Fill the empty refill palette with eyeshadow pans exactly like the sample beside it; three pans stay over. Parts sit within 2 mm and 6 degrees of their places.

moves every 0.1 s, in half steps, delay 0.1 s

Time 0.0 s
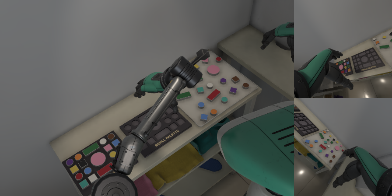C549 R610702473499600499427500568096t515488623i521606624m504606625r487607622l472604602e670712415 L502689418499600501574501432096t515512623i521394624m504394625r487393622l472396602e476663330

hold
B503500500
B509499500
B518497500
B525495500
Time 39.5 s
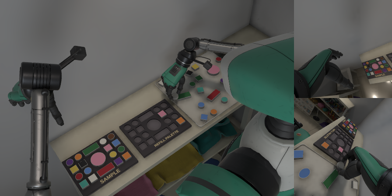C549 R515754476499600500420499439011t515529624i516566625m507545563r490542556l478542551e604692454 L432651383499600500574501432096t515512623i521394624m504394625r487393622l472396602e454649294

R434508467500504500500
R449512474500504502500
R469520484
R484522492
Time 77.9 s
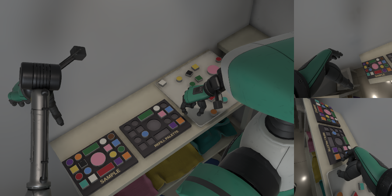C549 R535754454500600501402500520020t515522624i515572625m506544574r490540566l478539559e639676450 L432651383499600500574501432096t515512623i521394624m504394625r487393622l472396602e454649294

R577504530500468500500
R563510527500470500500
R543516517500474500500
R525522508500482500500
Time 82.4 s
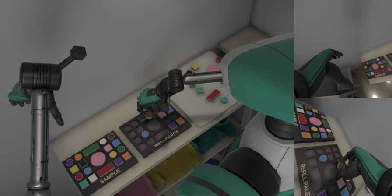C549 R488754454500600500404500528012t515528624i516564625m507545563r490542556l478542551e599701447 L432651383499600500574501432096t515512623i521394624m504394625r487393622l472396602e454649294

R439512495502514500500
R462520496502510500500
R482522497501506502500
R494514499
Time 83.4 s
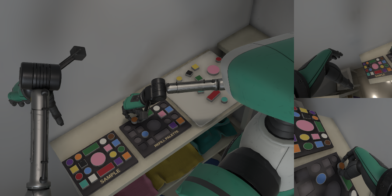C549 R476759453500600501407500537012t515528624i516564625m507545563r490542556l478542551e584704441 L432651383499600500574501432096t515512623i521394624m504394625r487393622l472396602e454649294

R501514496
R499514496
R500510498
hold
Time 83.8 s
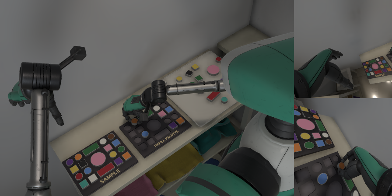C549 R476761452500600501407499537012t515528624i516564625m507545563r490542556l478542551e584705441 L432651383499600500574501432096t515512623i521394624m504394625r487393622l472396602e454649294

R502502500
hold
hold
hold
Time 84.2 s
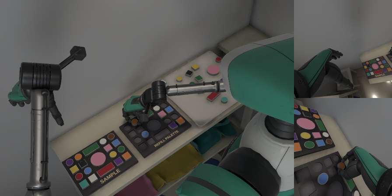C549 R476761452500600501407499537012t515528624i516564625m507545563r490542556l478542551e584705441 L432651383499600500574501432096t515512623i521394624m504394625r487393622l472396602e454649294

Rt500505499i500495499
R500500500t499500500i500499500
Rt500499500i500501500
Rt500498500i500501500
Rt500498500i500502500
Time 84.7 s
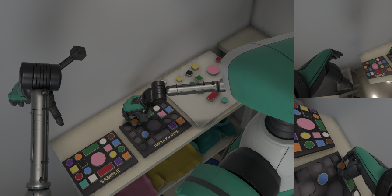C549 R476761452500600501407500537014t515527624i515566625m507545563r490542556l478542551e584705441 L432651383499600500574501432096t515512623i521394624m504394625r487393622l472396602e454649294

Rt500498500i500502500
Rt500498500
Ri500502500
Rt501498500
R500498500
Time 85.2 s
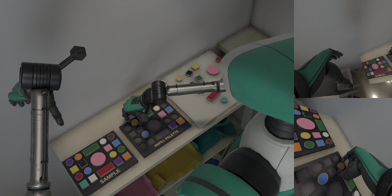C549 R476761452500600501407499537017t515524624i515568625m507545563r490542556l478542551e584705441 L432651383499600500574501432096t515512623i521394624m504394625r487393622l472396602e454649294

R500494500t501500500e500492506
R500486500t500501500m500500501r500500501l500500501
R501478502i500501500m500499505r500499502
R503472505m500500506r500498506l501498505
R509470513t500498500i500503500m500500506r500499504l500499503
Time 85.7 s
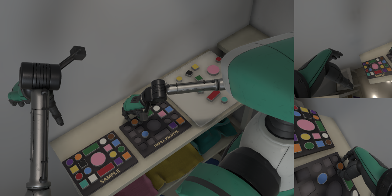C549 R476759452500600501407500537017t515524624i515569625m507544565r490542557l478542552e584704442 L432651383499600500574501432096t515512623i521394624m504394625r487393622l472396602e454648294

R523476524m500500506l501498506
R535486540m500499504r500500502
R548492556m500500503l501499504
R555496566r500500502l500500502
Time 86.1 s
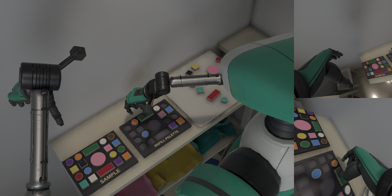C549 R480754458500600501407499537020t515523624i515572625m507544572r490541562l479539558e589702445 L432651383499600500574501432096t515512623i521394624m504394625r487393622l472396602e454648294

R562500572m500500501r500500502
R564500572r500500502
R564500572r500500502
R562500574
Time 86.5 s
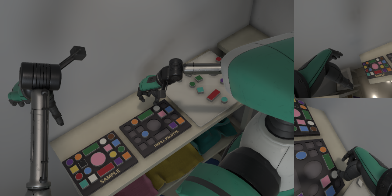C549 R493754472499600501407499537020t515522624i515572625m507544574r490541564l478539559e600698449 L432651383499600500574501432096t515512623i521394624m504394625r487393622l472396602e454648294

R564500574500500498500
R564500574
R564500574
R562500574
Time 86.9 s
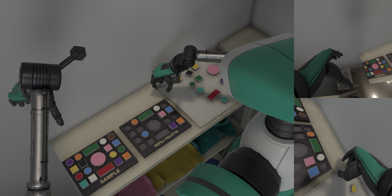C549 R507753488500600501407500537020t515522624i515572625m507543574r490541566l478539560e609693452 L432651383499600500574501432096t515512623i521394624m504394625r487393622l472396602e454648294

R560500571
R554504563
R544508553
R530516537
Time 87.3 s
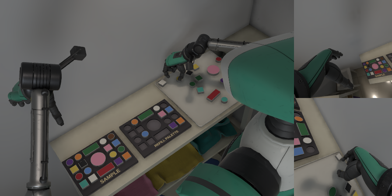C549 R520754503499600500407499537020t515522624i515572625m507543574r490541566l478539560e614690454 L432651383499600500574501432096t515512623i521394624m504394625r487393622l472396602e454648294

R519522521500502498500
R508518508
R502508500
R500502498
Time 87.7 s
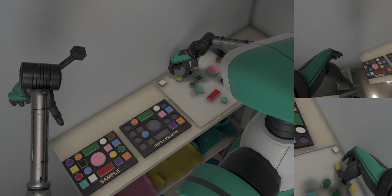C549 R524758509500600500407500537020t515522624i515572625m507543574r490541566l478539560e614690453 L432651383499600500574501432096t515512623i521394624m504394625r487393622l472396602e454648294

hold
R500500500
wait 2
R499510498
R499520496
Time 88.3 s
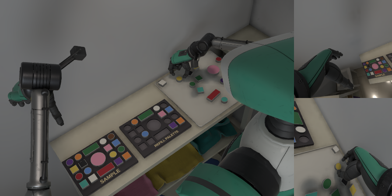C549 R524758508500600500407500537020t515522624i515572625m507543574r490541566l478539560e614690453 L432651383499600500574501432096t515512623i521394624m504394625r487393622l472396602e454648294

R500522498
R500516500t500502500i500497500
R500510500
Rt500506499i500493499m500500498r500500498l500500498
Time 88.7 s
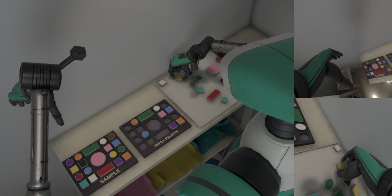C549 R524762508500600500407500537020t515523624i515572625m507543574r490541566l478539560e613692453 L432651383499600500574501432096t515512623i521394624m504394625r487393622l472396602e454648294

R500500498t500499500i499500500m500500501r500500501l501500500
Rt500503500i500496499m499500500r500499500
Rt500506499i501493498m500500498r500500498l500500498
Rt501510498i502489497l500500497
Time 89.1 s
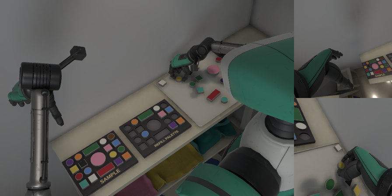C549 R524763508500600500407500537016t515525624i515568625m507543574r490540566l479539559e613692453 L432651383499600500574501432096t515512623i521394624m504394625r487393622l472396602e454648294

Ri501491498m500500497r500500497
R500498500t501509498m500500497r500500497l501501498
R500490500m500500497l501501498
R500482500t500509498i501491498m500500497r500500497l501501498e509488506
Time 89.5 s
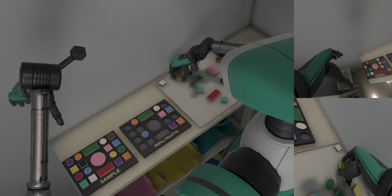C549 R524763508500600500407500537012t516527624i516565624m506543570r490540562l479539556e613692453 L432651383499600500574501432096t515512623i521394624m504394625r487393622l472396602e454648294

R499472498500498500500m500500497r500500497l500500498e510484509
R498468491500494500500
R492470473500490500500t501510498m500500497r500501497l500500498
R489478456500486500500
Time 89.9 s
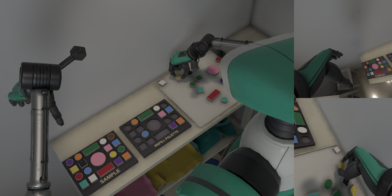C549 R524757507500600501407500536012t515528624i515565625m507544566r490540559l479540554e615689454 L432651383499600500574501432096t515512623i521394624m504394625r487393622l472396602e454649294

R482488433500482500500
R478494418500480500500m500501498r499501499l500501499
R474496407498480501500
R471498402498480501500
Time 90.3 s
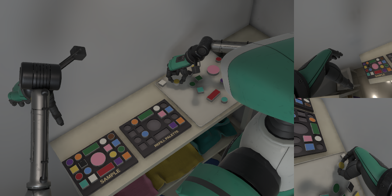C549 R520754494500600501403500524011t515528624i515565625m507544564r490541557l479540552e618689453 L432651383499600500574501432096t515512623i521394624m504394625r487393622l472396602e454649294

R471500397498480500500r500502499l500501499
R470498399500478500500
R471498402500478500500
R474500407498480500500
